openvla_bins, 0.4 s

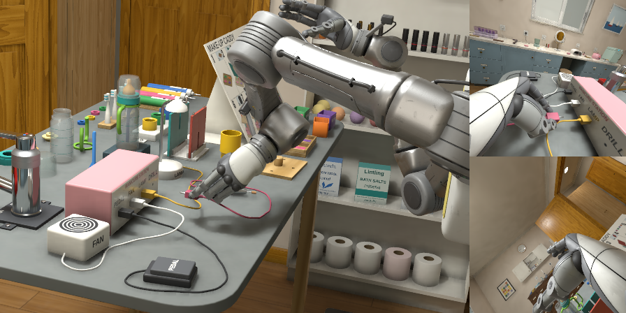R 143 -317 1789, -89 0 -45, -35 -62 70, 104, tips 9 -10 133, 25 112 135, 7 113 135, -11 113 131. L -77 73 1591, -77 55 33, 18 -30 94, 5, tips 16 -34 134, 19 -62 136, 7 -48 73, -11 -44 65. Camera 652, 7 -94 -32

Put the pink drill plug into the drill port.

128 128 128 128 128 128 255 128 128 128 128 128 128 128 128 128 128 128 128 98 117 170 127 139 131 0 129 120 123 129 135 123 128 128 125 128 127 126
